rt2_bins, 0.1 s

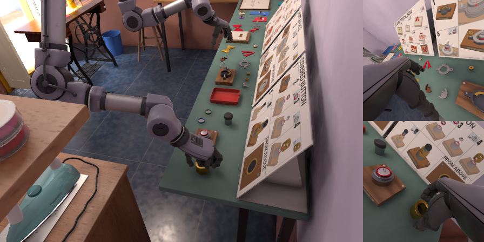R 375 -454 33, 0 0 -100, 100 0 0, 56, tips 15 11 125, 24 82 126, 5 83 125, -11 40 66, -27 37 59. L 487 213 133, 0 0 -100, -77 -64 0, 96, tips 15 12 123, 26 -105 124, 5 -106 125, -16 -106 122, -40 -102 103. Base. Camera 390 -1017 696, -9 76 -65, 99 3 -10

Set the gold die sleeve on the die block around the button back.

0 128 128 128 128 128 128 106 128 128 128 128 128 128 128 128 128 128 128 128 128 128 128 128 128 128 128 128 128 0 128 128 128 128 128 128 128 128 128 128 128 128 128 128 128 128 128 128
